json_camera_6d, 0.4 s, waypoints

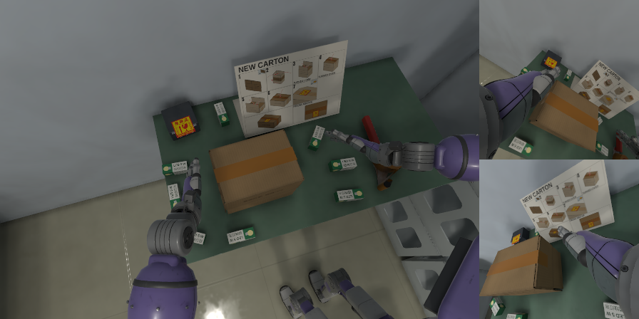R 283 -4 812, -80 46 40, -9 -74 67, 29, tips 55 104 74, 26 141 100, 4 153 102, -18 145 97. L -48 56 685, 75 -19 63, 64 42 -64, 29, tips 55 -104 75, 27 -143 97, 5 -153 102, -18 -145 97. Base. Camera 987, 0 -35 -94
{"right": {"position": [0.283, -0.004, 0.812], "rotation": [-0.599, -0.500, -0.626, -0.087, -0.736, 0.671], "gripper": 0.029, "thumb": [0.055, 0.104, 0.074], "index": [0.026, 0.141, 0.100], "middle": [0.004, 0.153, 0.102], "ring": [-0.018, 0.145, 0.097]}, "left": {"position": [-0.048, 0.056, 0.685], "rotation": [0.142, -0.890, -0.433, 0.641, 0.416, -0.645], "gripper": 0.029, "thumb": [0.055, -0.104, 0.075], "index": [0.027, -0.143, 0.097], "middle": [0.005, -0.153, 0.102], "ring": [-0.018, -0.145, 0.097]}, "base": [0.000, 0.000, 0.000]}

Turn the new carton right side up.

{"right": {"position": [0.213, 0.004, 0.787], "rotation": [-0.343, -0.832, -0.436, 0.201, -0.519, 0.831], "gripper": 0.029, "thumb": [0.055, 0.104, 0.075], "index": [0.027, 0.144, 0.096], "middle": [0.005, 0.153, 0.102], "ring": [-0.017, 0.145, 0.098]}, "left": {"position": [-0.046, 0.075, 0.748], "rotation": [-0.183, -0.902, -0.391, 0.633, 0.197, -0.748], "gripper": 0.029, "thumb": [0.055, -0.105, 0.075], "index": [0.027, -0.143, 0.097], "middle": [0.005, -0.152, 0.103], "ring": [-0.018, -0.145, 0.097]}, "base": [0.000, 0.000, 0.000]}
